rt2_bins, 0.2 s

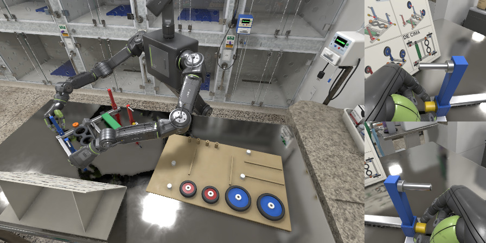R 678 -128 37, 10 68 -73, 99 -14 2, 6, tips 15 31 124, 16 62 125, 6 44 74, -10 40 66, -21 39 60. L 682 108 36, 8 -67 -74, -99 -13 1, 6, tips 15 -32 124, 15 -61 125, 7 -43 74, -10 -40 66, -21 -39 59. Base. Camera 698 782 725, -51 -51 -69, -71 70 1

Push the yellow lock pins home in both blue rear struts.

0 128 128 128 128 128 128 250 128 130 128 128 127 128 128 128 128 128 128 128 128 128 128 128 128 128 128 128 128 252 128 128 128 128 129 128 128 128 128 128 128 128 128 128 128 128 128 128
